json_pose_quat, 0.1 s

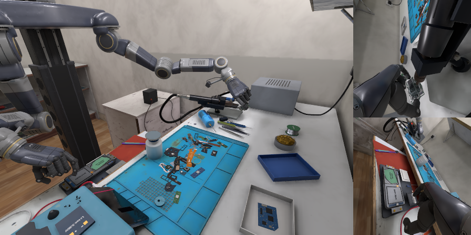R 360 -254 762, 20 1 -98, 66 74 14, 42, tips 15 7 117, 15 85 119, 7 43 74, -10 40 66, -21 39 59. L 714 443 815, 49 30 -82, -53 85 0, 39, tips 15 -10 113, 15 -82 112, 6 -45 63, -10 -43 56, -22 -42 51. Base. Camera 881 -358 1149, -52 73 -45, 82 57 -4
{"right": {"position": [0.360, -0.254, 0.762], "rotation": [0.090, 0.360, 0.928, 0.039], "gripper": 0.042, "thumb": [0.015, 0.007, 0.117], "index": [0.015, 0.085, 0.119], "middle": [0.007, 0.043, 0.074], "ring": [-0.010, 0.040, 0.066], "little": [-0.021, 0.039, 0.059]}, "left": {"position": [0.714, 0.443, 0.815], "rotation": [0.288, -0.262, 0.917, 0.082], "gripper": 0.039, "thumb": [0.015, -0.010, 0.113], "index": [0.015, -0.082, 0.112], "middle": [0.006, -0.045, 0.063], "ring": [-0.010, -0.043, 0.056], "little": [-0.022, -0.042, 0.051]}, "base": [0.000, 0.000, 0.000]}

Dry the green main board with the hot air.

{"right": {"gripper": 0.041, "thumb": [0.015, 0.008, 0.117]}, "left": {"position": [0.715, 0.441, 0.816], "gripper": 0.023, "thumb": [0.016, -0.029, 0.109], "index": [0.018, -0.065, 0.107], "ring": [-0.010, -0.042, 0.056]}}
